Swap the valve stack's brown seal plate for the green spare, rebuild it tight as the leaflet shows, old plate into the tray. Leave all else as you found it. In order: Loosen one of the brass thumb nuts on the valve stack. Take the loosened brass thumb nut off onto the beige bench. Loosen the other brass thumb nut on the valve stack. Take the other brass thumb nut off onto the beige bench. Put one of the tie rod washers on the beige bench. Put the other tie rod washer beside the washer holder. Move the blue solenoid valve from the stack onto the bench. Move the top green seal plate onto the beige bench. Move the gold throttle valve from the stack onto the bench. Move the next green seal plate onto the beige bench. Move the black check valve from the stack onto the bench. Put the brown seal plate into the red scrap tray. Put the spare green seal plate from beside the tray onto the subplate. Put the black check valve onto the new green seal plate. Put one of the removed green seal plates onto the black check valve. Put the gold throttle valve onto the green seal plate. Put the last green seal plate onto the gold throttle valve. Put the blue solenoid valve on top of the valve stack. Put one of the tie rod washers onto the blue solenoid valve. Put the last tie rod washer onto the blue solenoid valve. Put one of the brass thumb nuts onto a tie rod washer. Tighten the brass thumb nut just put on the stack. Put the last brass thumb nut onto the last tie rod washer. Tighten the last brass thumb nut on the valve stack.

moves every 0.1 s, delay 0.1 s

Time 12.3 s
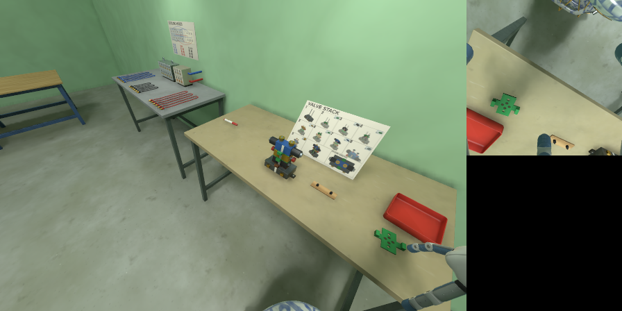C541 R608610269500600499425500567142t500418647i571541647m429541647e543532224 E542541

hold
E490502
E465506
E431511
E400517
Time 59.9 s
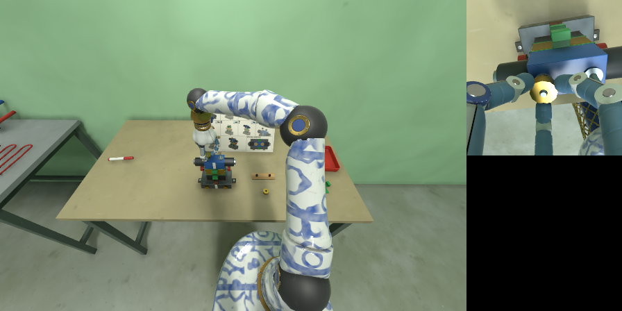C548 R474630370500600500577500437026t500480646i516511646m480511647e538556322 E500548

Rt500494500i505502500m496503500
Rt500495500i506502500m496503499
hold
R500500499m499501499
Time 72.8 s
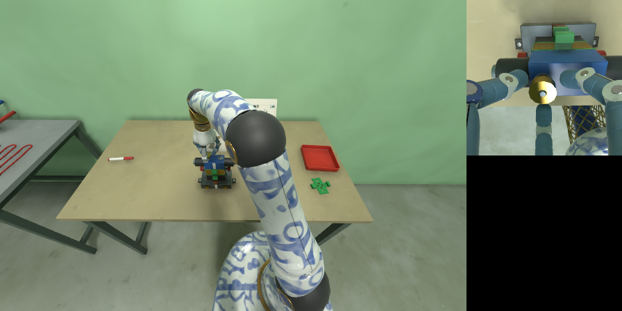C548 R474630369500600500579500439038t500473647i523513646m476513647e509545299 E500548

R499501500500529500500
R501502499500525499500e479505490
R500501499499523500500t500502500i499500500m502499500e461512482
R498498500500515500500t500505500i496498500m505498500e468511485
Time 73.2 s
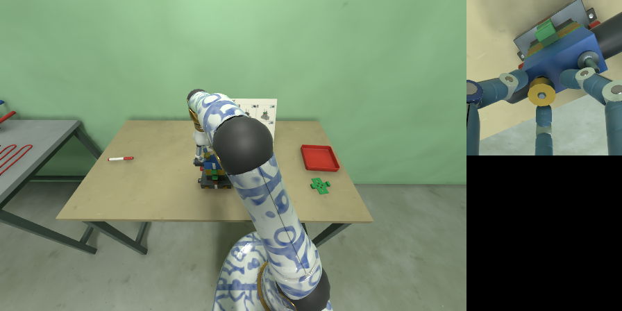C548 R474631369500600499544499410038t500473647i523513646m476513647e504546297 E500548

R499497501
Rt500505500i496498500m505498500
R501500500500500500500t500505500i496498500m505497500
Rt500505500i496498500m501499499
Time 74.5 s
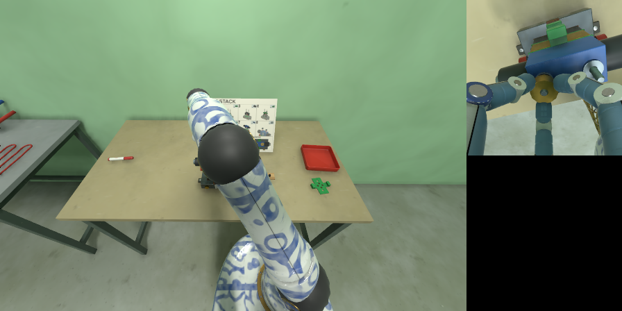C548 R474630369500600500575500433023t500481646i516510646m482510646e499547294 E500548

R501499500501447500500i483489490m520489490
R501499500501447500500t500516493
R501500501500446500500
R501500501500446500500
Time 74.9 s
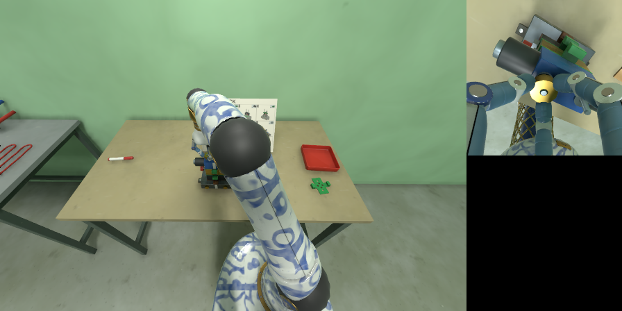C548 R474630369500600500600500507022t500481646i516509646m483509646e504546296 E500548

R501500500500447500500e506499503
R501500500501447500500
R500500500501447500500
R500500501500447499500
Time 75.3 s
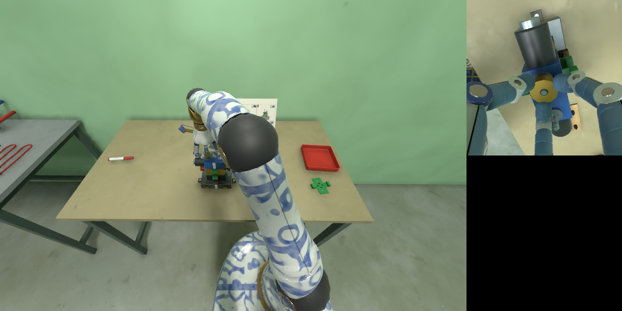C548 R474630369500600500564500577022t500481647i516509646m483509646e507545298 E500548

R501500501500446499500
R501500501500446500500
R501500500500447500500
R501500500501447500500
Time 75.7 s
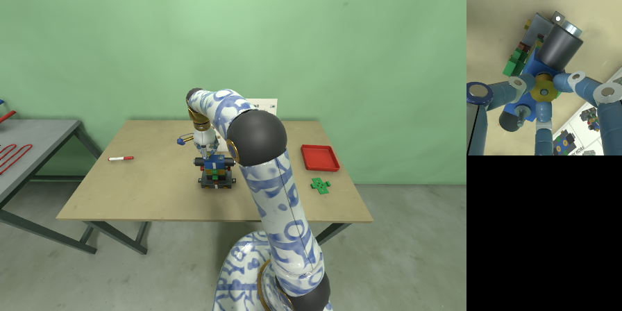C548 R474630369500600500489500599022t500481647i516509646m483509646e510545301 E500548

R500500501501447500500
R500500501500447500500
R500500501500447500500
R500500501500447500500
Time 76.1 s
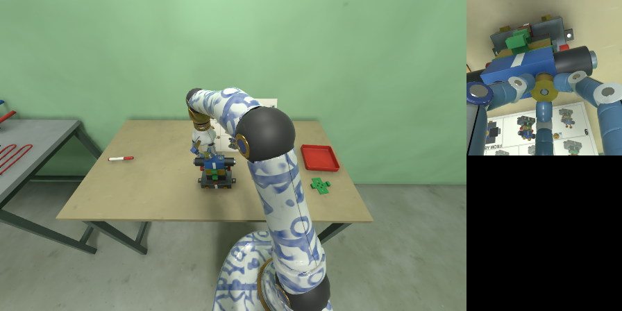C548 R474630369500600500422500562022t500481647i516509646m483510647e514545302 E500548

R500500500500447500500
R500500500500446500500
R500500500500446500500
R500500500501447500500i482488489m519490489
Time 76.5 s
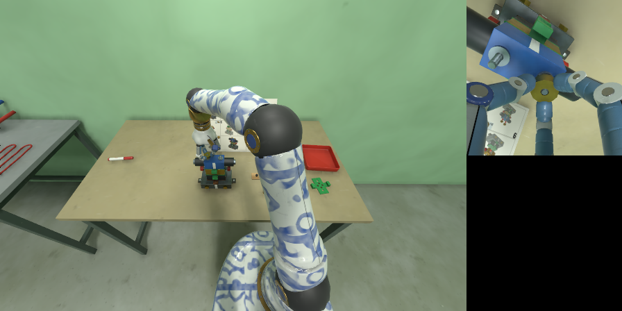C548 R474630369500600500401500487022t500482647i516510646m483510647e518545305 E500548

R500500500501447500500
R500500500500447500500
R500500500500447500500
R501500500500446500500e505501504
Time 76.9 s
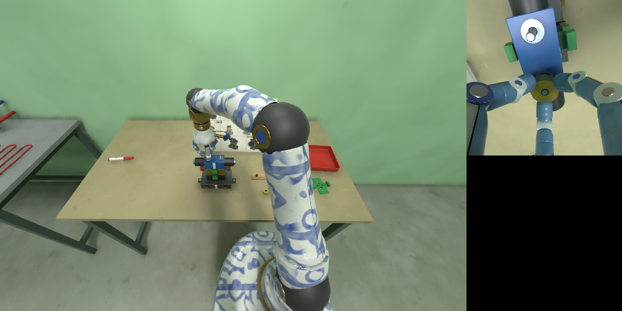C548 R474630369500600500440500420022t500482647i517509646m483510647e521546307 E500548

R500500500501446500500
R500500500501447500500
R501500500500448500500
R501500500500456499500
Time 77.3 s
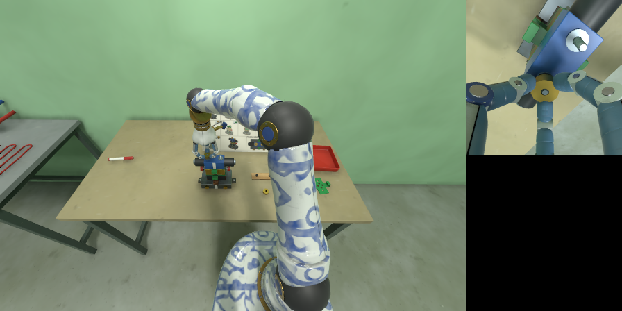C548 R473630369500600500516500401022t500482647i517509646m484510646e524546309 E500548

R500501500500466500500e512506509
R500502499500471500500i482489489m518489490e527516523
R501501500500474500500e539528535
R502497501500484500500e530524527
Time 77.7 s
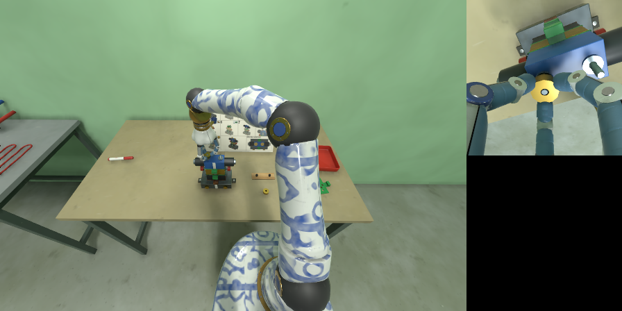C548 R473630369500600500567500426022t500482647i517509646m484510646e531550315 E500548

R501494501500494501500
R501495500
hold
Rt500514493i483491490m516490491
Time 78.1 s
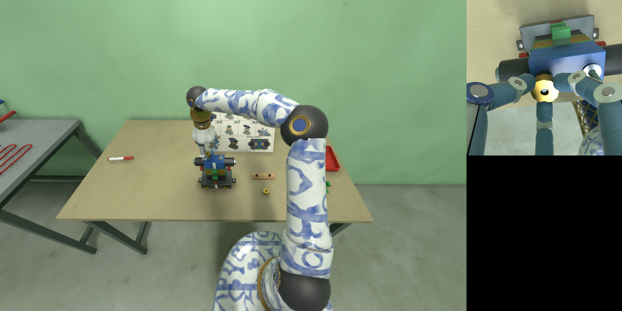C548 R474628369500600500577500437022t500481647i517509646m483510646e539556321 E500548

Rt500515492i481490489m518489490
R501499500
R500496500i482489489
R500491500e500501501
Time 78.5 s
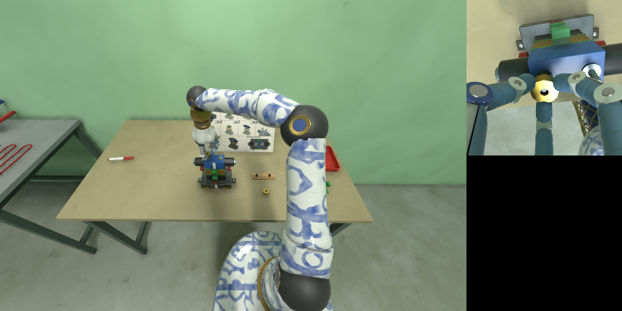C548 R474628369500600500577500436022t500481646i516509646m483509647e539556321 E500548

R501486500t500513494i484490491m516491492e501500501
R501483499500501499500t500511495i487492493m513493494e501499500
R499481496500505500500
R496483490500510500500
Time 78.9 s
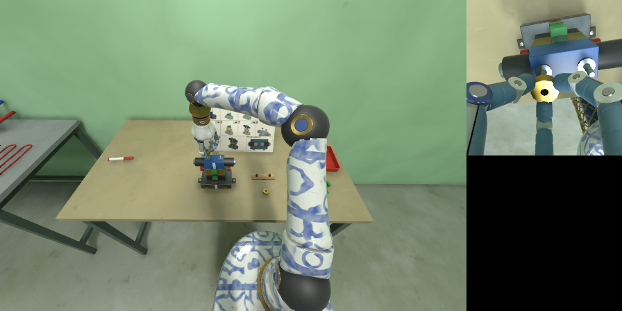C548 R474623369500600500577500436022t500482646i517509646m483510647e539555321 E500548

R492500479499522500500i486492492m514491493
R488520470499533500500t500513494i484491491m515490491
R487532467500538500500t500514493i482490489m517489490
R487537468500540500500t500515493i481489489m518489489
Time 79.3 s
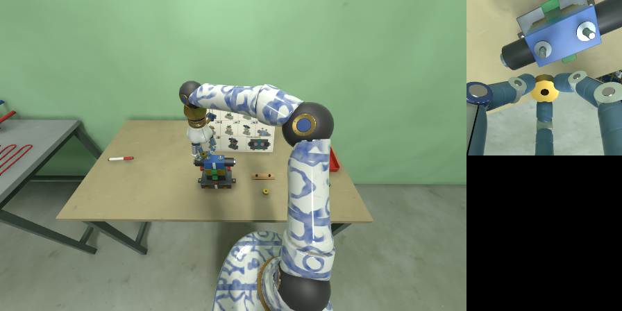C548 R470623361500600500553500415022t500482646i517510646m483510647e537551316 E500548

R488539469499540500500m518489490
R489540471499540500500
R490541473500540500500
R490542474500540501500
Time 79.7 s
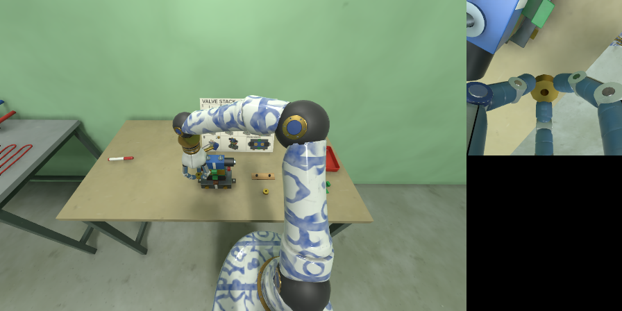C548 R465641348501600500497500400022t500482646i516509646m483509647e531548312 E500548

R491544477500540501500
R492544480500540500500
R494541484500536500500
R496536488500531501500
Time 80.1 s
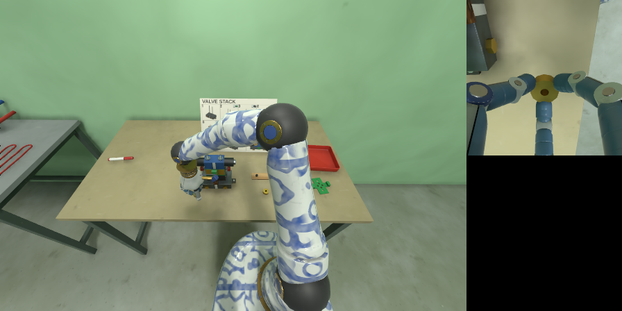C548 R461660338501600500441500420022t500482646i516509646m483509647e521549312 E500548

R498528493500520501500
R499521497
R500514500500501500500
R500509500
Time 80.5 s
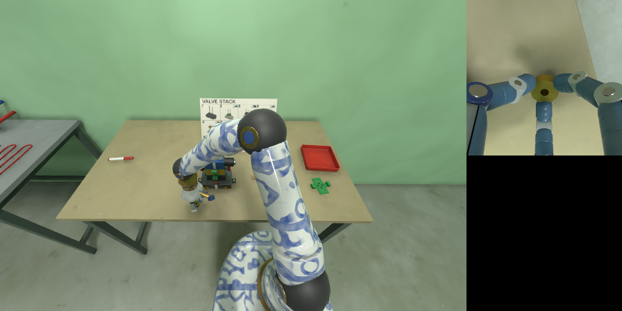C548 R460673334500600500419500441022t500482646i516509646m483509647e514553314 E500548

R500507500
R501506500
R500504500
hold
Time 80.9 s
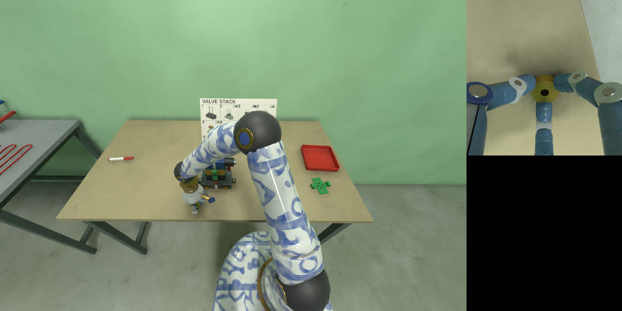C548 R460676334500600500419500441022t500482646i516509646m483509646e513555315 E500548

hold
Rt500512495i485491492m515492493
Rt500505498i494496497m506497497
Rt500499500i501500500m499500500
Rt500499500i501501500m499500500
Rt500498500i501501500m498500500
Rt500498500i501501500m498501500
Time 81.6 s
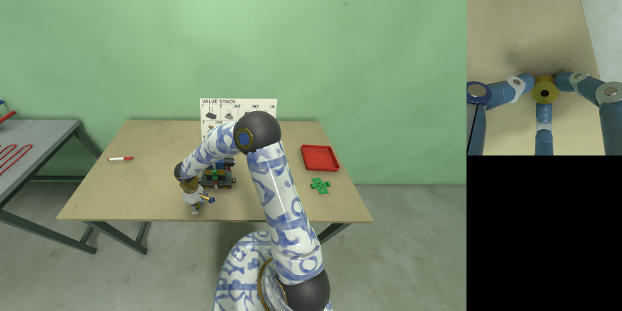C548 R460677334500600500419500441025t500480646i518510646m482510646e513555315 E500548

Rt500495500i504502500m496503500
Rt500493500i507504500m494504500
Ri505503500
Rm497502500
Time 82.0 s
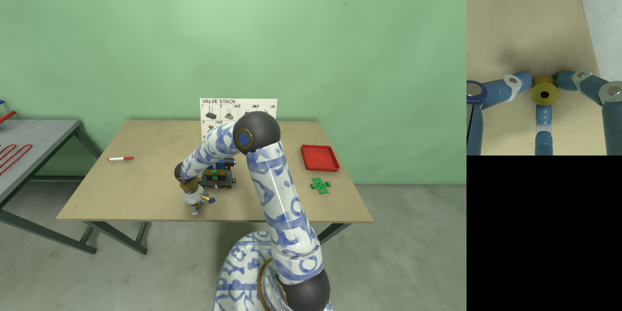C548 R460677334500600500419500441033t500475647i521512646m478512646e512555315 E500548

R501499500
R501495500
R500490500
R500484500
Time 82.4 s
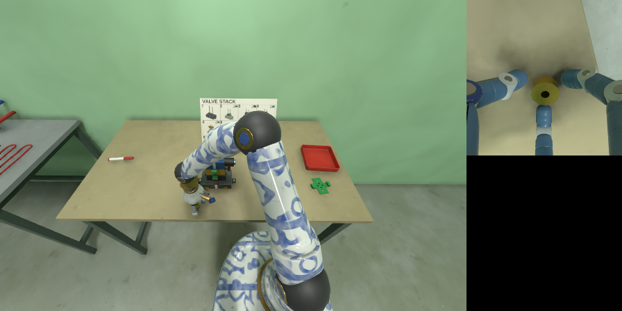C548 R460676334500600500419500441040t500472646i524514646m475514647e513555315 E500548

R500480500
R500481500
R500486500
R500493500
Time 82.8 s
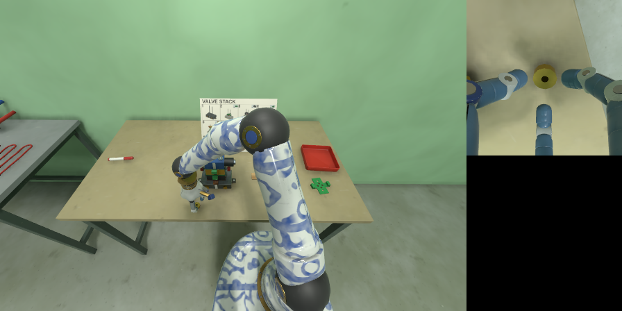C548 R460669334500600500419500441040t500472646i524514646m475514647e516551312 E500548

R500498500
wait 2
Rt500499500
Rt500493502i506503502m494504502
Rt500477505i520512505m480512505
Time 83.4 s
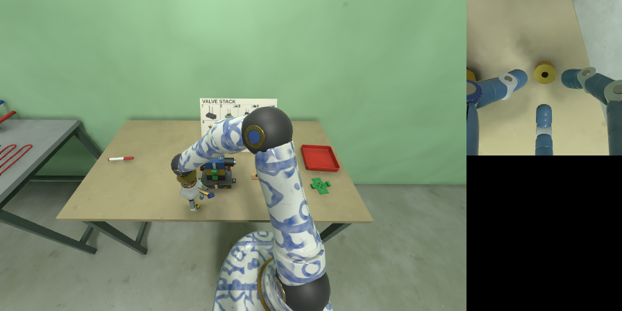C548 R460667334500600500419500441040t500472646i524514646m475514647e516550312 E500548

Rt500459503i536521503m464521503
Rt500458499i540523499m460523498
Rt500467495i530517495m471517495
Ri516509496
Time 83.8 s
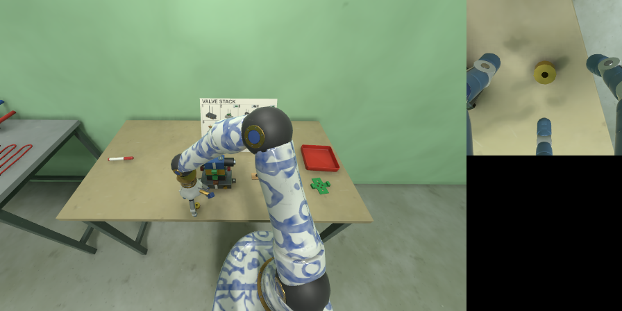C548 R460667334500600500419500441112t500435651i555532651m445532651e516550312 E500548

hold
hold
Rm499501500
R500499500500501500500t500504500i498499500m502499500
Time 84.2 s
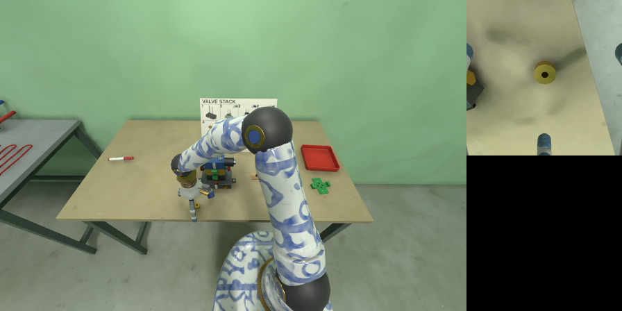C548 R460667334500600500419500441142t500418646i571541647m430541647e516550312 E500548

R500492500500506500500t500513500i493496500m507496500
R501483500500514500500t500513500i490494500m510494500
R502469502500526500500t500511500i491495500m510494500
R503457504500536500500t500506500i491495499m509494500
